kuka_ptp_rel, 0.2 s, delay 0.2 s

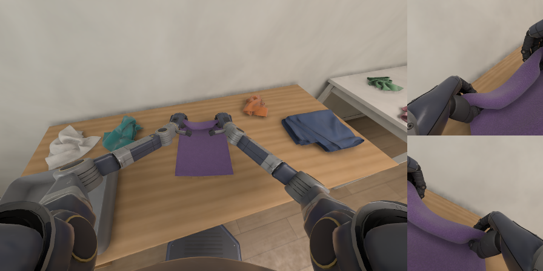R joints 32 43 -78 70 -11 -27 68, 675 -82 829, 48 20 -85, 86 7 50, 9, tips 15 37 124, 21 61 125, 4 62 125, -13 57 122, -28 59 109. L joints 37 55 -97 71 -14 -26 90, 672 108 829, 48 -21 -85, -86 9 -50, 7, tips 15 -37 124, 21 -59 125, 4 -60 125, -12 -56 122, -28 -58 109. Torso joints 571. Base. Head 0 52. Camera 110 0 1425, 62 0 -79, 0 -100 0

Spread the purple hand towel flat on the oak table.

R: PTP_REL {A1 -3.54, A2 -6.73, A3 10.13, A4 -0.96, A5 -18.21, A6 5.08, A7 8.11}
R: GRIP(14.7)
R: SET_thumb({thumb_x -0.5, thumb_y -1.1, thumb_z -0.2})
R: SET_index({index_x 0.0, index_y 1.2, index_z 0.7})
L: PTP_REL {A1 -0.23, A2 -8.37, A3 8.49, A4 -1.21, A5 -18.49, A6 3.82, A7 6.29}
L: GRIP(13.3)
